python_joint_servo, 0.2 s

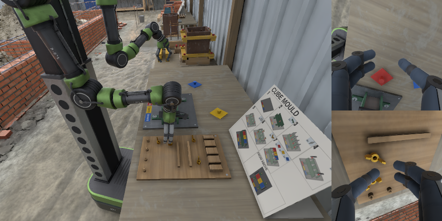R joints -10 5 92 20 -105 88, 463 -166 913, -2 -36 -93, 32 -89 34, 24, tips 0 -21 145, 12 20 147, -12 20 147. L joints 68 -11 124 24 -80 145, 254 528 1013, 0 0 -100, 87 50 0, 39, tips 0 29 145, 12 -27 147, -12 -28 147. Torso joints 772. Base. Camera 638 -702 1500, -25 76 -60, 96 27 -6
right.servo_j([-0.177, 0.085, 1.599, 0.343, -1.840, 1.541])
right.gripper.move(0.024)
right.move_thumb(0.000, -0.021, 0.145)
right.move_index(0.012, 0.020, 0.147)
right.move_middle(-0.012, 0.020, 0.147)
left.servo_j([1.185, -0.197, 2.165, 0.415, -1.400, 2.531])
left.gripper.move(0.039)
left.move_thumb(0.000, 0.029, 0.145)
left.move_index(0.012, -0.027, 0.147)
left.move_middle(-0.012, -0.028, 0.147)
torso.move(0.772)
base.move(0.000, 0.000, 0.000)

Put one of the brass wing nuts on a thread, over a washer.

right.servo_j([-0.177, 0.088, 1.545, 0.339, -1.790, 1.532])
right.gripper.move(0.014)
right.move_thumb(0.000, -0.016, 0.145)
right.move_index(0.012, 0.014, 0.147)
right.move_middle(-0.012, 0.015, 0.147)
left.move_middle(-0.012, -0.027, 0.147)
